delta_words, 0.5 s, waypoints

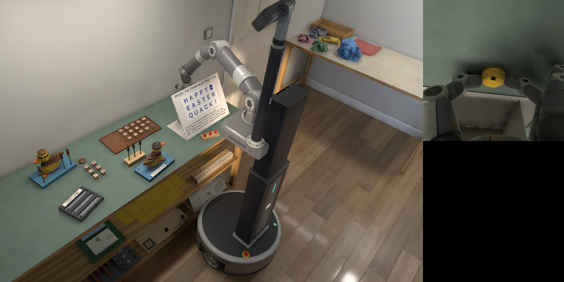R -46 1372 1875, 12 99 -4, 56 -4 83, 39, tips 0 -33 158, 30 116 164, 0 30 160, -30 117 163. Base. Camera 2202, 6 67 74, 100 -8 0

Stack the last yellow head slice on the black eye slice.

R left 5 up 7 near 3 close 15t500507498i500495503m500489496r500487509 B500500500
